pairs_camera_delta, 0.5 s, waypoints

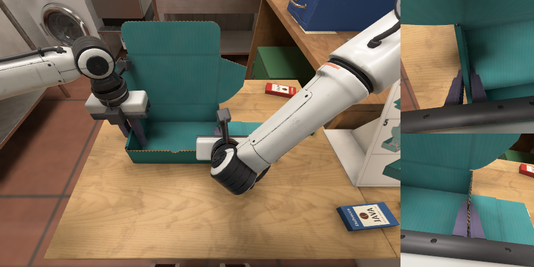R 56 -6 556, 0 -27 96, 100 1 0, 2. L -182 22 535, 5 62 78, 100 -3 -4, 15. Base. Head 0 52. Camera 457, 0 -62 -78

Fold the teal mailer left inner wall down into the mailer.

R: position x=+0 y=+0 z=+0 rotation rx=+0.0 ry=-0.1 rz=+0.5 grip=-2 | L: position x=-1 y=-2 z=+2 rotation rx=+1.8 ry=-2.3 rz=+1.7 grip=-1 | base forward=+0 left=+0 turn_left=+0.0 | head pan=-0.1 tilt=+0.0
